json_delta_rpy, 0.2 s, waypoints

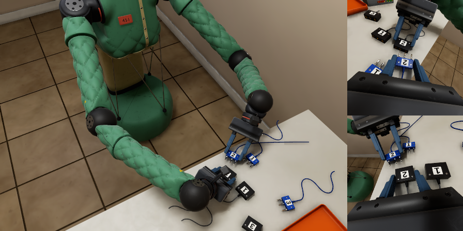R 1018 -112 19, -19 79 -59, 97 23 0, 49. L 972 -38 31, 34 -75 -56, -91 -41 0, 44. Camera 1292 -493 915, -52 33 -79, 54 84 -1

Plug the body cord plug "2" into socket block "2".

{"right": {"position": {"x": -5.0, "y": -1.0, "z": 0.1}, "rotation": {"roll": 0.1, "pitch": 0.1, "yaw": 6.9}, "grip": 0.36}, "left": {"position": {"x": 3.6, "y": -4.5, "z": -7.7}, "rotation": {"roll": 0.1, "pitch": -0.3, "yaw": -0.6}, "grip": 0.31}}
